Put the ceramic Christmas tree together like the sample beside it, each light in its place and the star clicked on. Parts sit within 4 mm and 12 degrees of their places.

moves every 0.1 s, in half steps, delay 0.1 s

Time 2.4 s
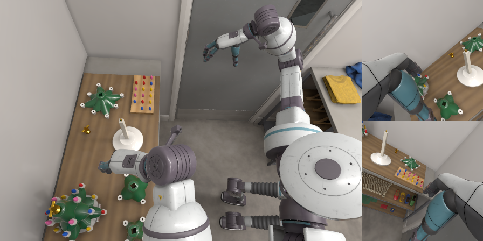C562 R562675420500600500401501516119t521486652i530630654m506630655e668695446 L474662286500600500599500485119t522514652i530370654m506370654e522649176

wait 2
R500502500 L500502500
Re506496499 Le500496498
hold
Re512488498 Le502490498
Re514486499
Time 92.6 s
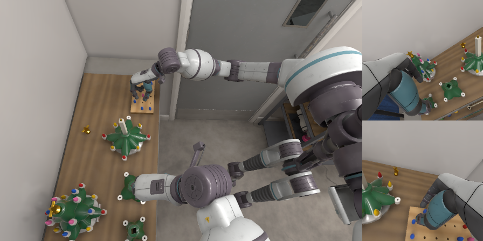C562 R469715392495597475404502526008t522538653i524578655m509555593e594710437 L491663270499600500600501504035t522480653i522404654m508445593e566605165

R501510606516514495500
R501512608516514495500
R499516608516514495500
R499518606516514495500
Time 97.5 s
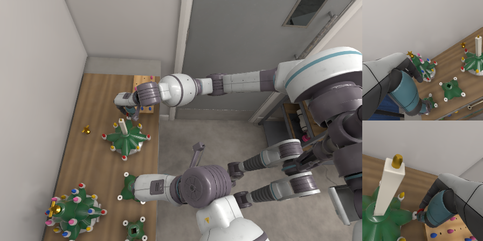C562 R455720368500600500412500547000t521544653i524572655m509555579e567712413 L491663270500600500600500504035t522480653i522404654m508445593e566605165

hold
hold
R498504500
R498508500
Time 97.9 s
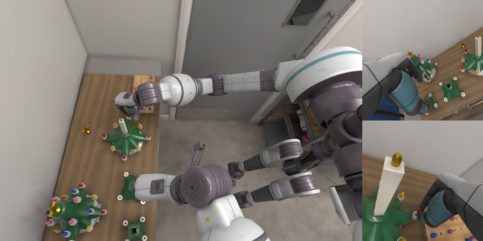C562 R455720368500600500412500547000t521544653i524572655m509555579e567712413 L491663270500600500600501504035t522480653i522404654m508445593e566605165

R500512500
R500510500
R500510500
R500510500
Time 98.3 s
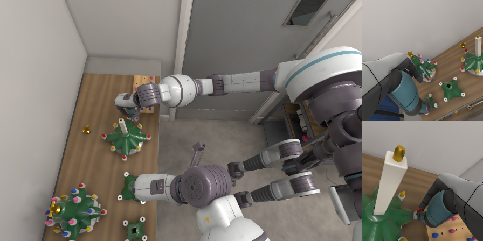C562 R454722368500600500412500547000t521544653i524572655m509555579e568712413 L491663270500600500600500504035t522480653i522404654m508445593e566605165

R500510500
R500510500
R500510500
R500508500
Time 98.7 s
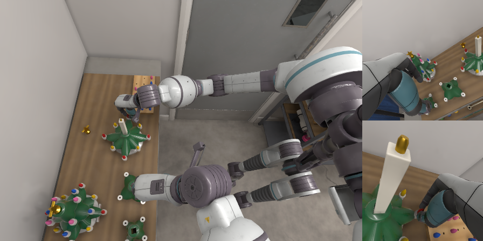C562 R454724368500600500412500547000t521544653i524572655m509555579e568713413 L491663270500600500600501504035t522480653i522404654m508445593e566605165

R500504500
hold
hold
Rt502506498i501494498
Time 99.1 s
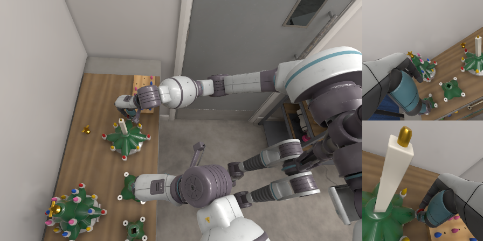C562 R455725368500600500412500547000t521544653i524572655m509555579e569713413 L491663270499600500600501504035t522480653i522404654m508445593e566605165

Rt500499500i500499500
Ri500501500
hold
Rt500499500i500501500
Ri500501500
Rt500495500i499504500
Ri499505500
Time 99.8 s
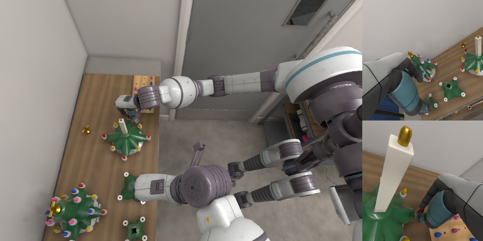C562 R455725368500600500412500547003t521541653i524574655m509555579e569713413 L491663270500600500600500504035t522480653i522404654m508445593e566605165

Rt500498500i499503500m500500502
Rm500499506
R500492500m500499505 L498512504504498500500
R500478500t501500500m500499509 L493532512508492501500
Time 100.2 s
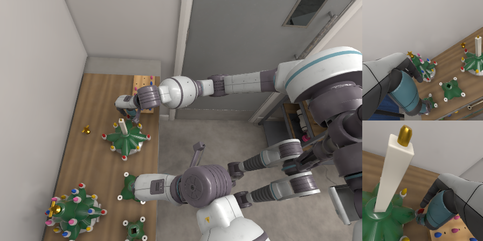C562 R455725368500600500412500547008t521538653i523578655m509554582e569713413 L491663270499600500600501504035t522480653i522404654m508445593e566605165

R500466504m500501506e487486509 L485556517512486503500e483530509
R499460510500496500500m500501505 L476574522516480505500e479544511
R504468528500492500500m500500503 L472586524520478505500e479558511
R509486551500488500500m500500503 L470594526522476505500e477568512
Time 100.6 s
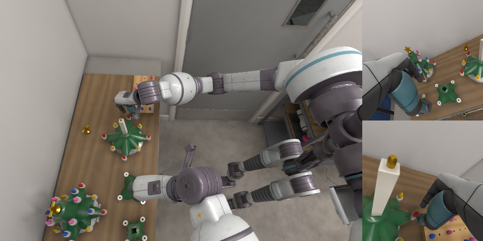C562 R455718369500600500411500546008t521538653i523578655m509555590e567711414 L487676274497599510599502515035t522480653i522404654m508445593e563611167

R512504565500484498500 L468596524522476507500e479572515
R511510571498482500500m500500502 L466596524522476507500e481574517
R509512571498484500500 L463594520522474507500e485576519
R510522567500484500500 L461596515524474508500e487580519
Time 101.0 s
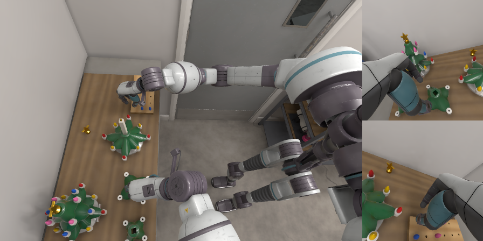C562 R457718383500600500406500535008t522538653i523578655m509554593e573708425 L479696280490597524594502533035t522480653i522404654m508445593e558626170

R508522559500486500500 L457592511522476507500e491578519
R509526547500488500500 L459588509520478507500e495574520
R504522534500490500500 L468572506516482507500e499562518
R505528520500494500500 L482562503512486505500e501550512
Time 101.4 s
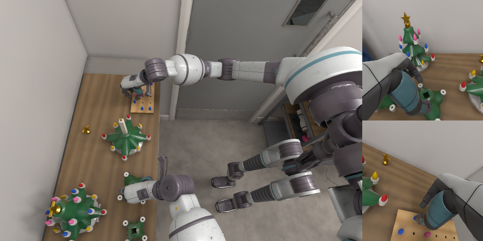C562 R458723395500600500403500525008t522538653i523578655m509554593e582705435 L470714283480591536588500548035t522480653i522404654m508445593e555642175

R503524508 L490544501508492505500e502534506
hold
L500502498
R500500498500498500500
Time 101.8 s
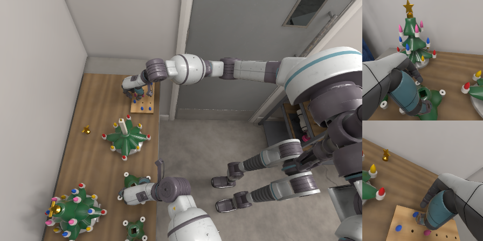C562 R459727397500600500403500524008t522538653i523578655m509554593e585705436 L468722283477589539585500552035t522480653i522404654m508445593e555649176

hold
hold
L498516500500498500500
L496530498
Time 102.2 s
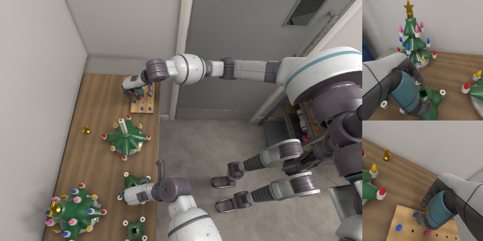C562 R459727396500600500403500523008t522538653i523578655m509554593e585705436 L468722283476589539585500553035t522480653i522404654m508445593e556649176

L498536498
L500528498
L500516500
hold
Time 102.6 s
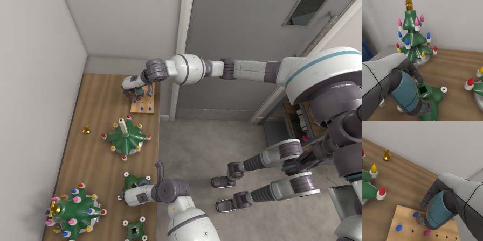C562 R459727396500600500403500523008t522538653i523578655m509554593e585705436 L468729282476589538585500553035t522480653i522404654m508445593e556653177

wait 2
Lt500498500i500501500
Lt500495500i500504500
hold
Lt500496500i500504500
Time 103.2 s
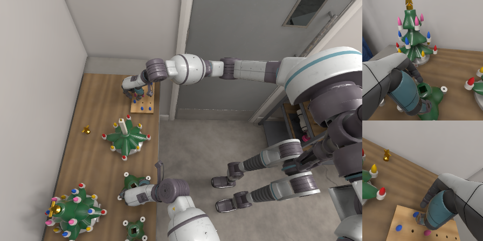C562 R459727396500600500403500523008t522538653i523578655m509554593e585705436 L468729283476589538585500553034t522480653i522404654m508445593e556654177

Lt500496500i500504500
Li500504500
Lt500497500i500504500
Lt500501500i500504500
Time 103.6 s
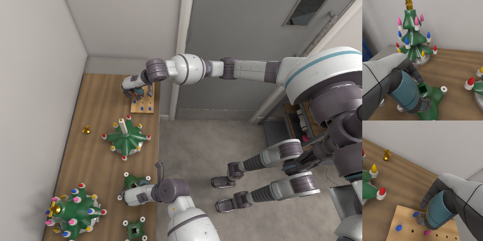C562 R459727396500600500403500523008t522538653i523578655m509554593e585705436 L468729283476589538585500553026t522474653i522410654m508445593e556654177

Li500504500
Lt500495499
Lt501486498i502512498m500500497
Lt502478495i503520495m500501496
L502494500t501477495i503522494m500500496
L500470500t501476495i503523494m500500496e496478496
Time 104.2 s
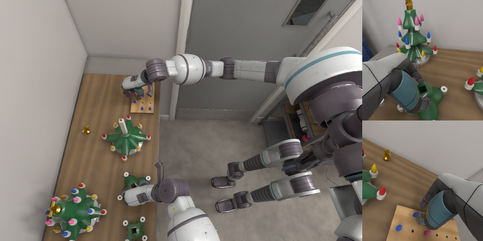C562 R459727396500600500403500523008t522538653i523578655m509554593e585705436 L468729282476589538585500553023t522473653i523413655m508445591e556654177

L500438500500502500500m500500496e497460490
L500408502500506500500t503477495m500500496e499446484
L504396504500510500500m500500496e503442482
L506388506500510500500e503438484
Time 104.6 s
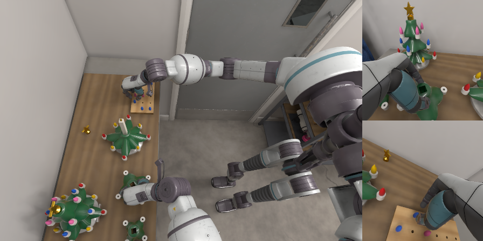C562 R459727396500600500403500523008t522538653i523578655m509554593e585705436 L468718283477589539586500552022t520471653i522413655m508446585e556647175

L507386509500510500500m501500496e503438486
L509390509500510500500e503440488
L509390513500510500500e501442492
L511388515500510500500t504477494m500499498e500440496
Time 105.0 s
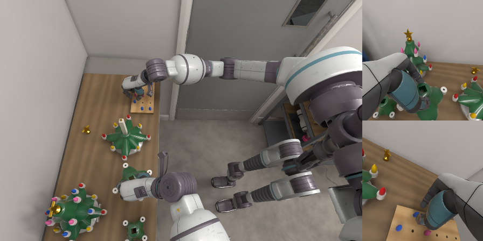C562 R459727396501600500403501523008t522538653i523578655m509554593e585705436 L470694284479589540589500545022t520471653i522413655m509446581e556634172

L513390517500510498500e500442498
L513390519500510498500e500442500
L515392521500510500500e498444504
L516392525500510500500e497444508
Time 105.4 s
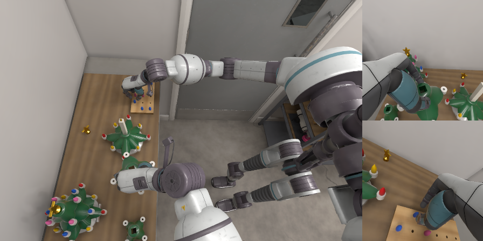C562 R459727396500600500403500523008t522538653i523578655m509554593e585705436 L473671288482589542592500539022t521471653i522413655m509445579e556622172

L518394527500510500500e495446512
L516392529500508500500e495444516
L518398531500508500500e493446518
L518394537500510500500e491444521
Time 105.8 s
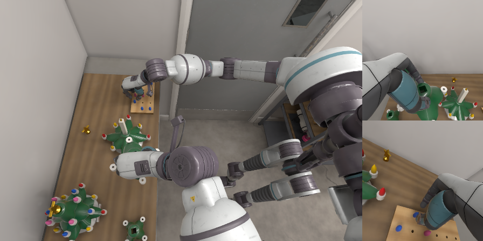C562 R459727396501600500403501523008t522538653i523578655m509554593e585705436 L476648294485589543594500533022t521471653i522413655m509445579e556610174

L515400539500510498500e488448527
L513396545500510500500e488446531
L513398549500510500500e485444537
L510408555500510500500e481450543
